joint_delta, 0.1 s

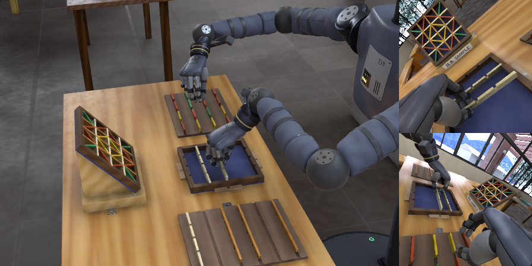R joints 51 68 -52 86 124 -60 -51, 540 -319 96, 0 34 -94, 57 77 28, 23, tips 15 28 124, 24 66 125, 6 67 125, -10 40 66, -22 39 59. L joints 68 15 -81 100 31 -88 78, 542 -34 38, 3 -1 -100, -100 5 -4, 1, tips 15 -37 124, 24 -54 126, 6 -53 125, -10 -42 58, -22 -42 52. Torso joints 623. Base. Camera 832 1222 929, -16 -84 -53, -98 20 -3

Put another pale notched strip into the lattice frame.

R500499500498500499500501t500500500i500500500m500500500l500500500 L496499497496497504500499t503472487i497513494m498514492r500499499l500500500 B500500500
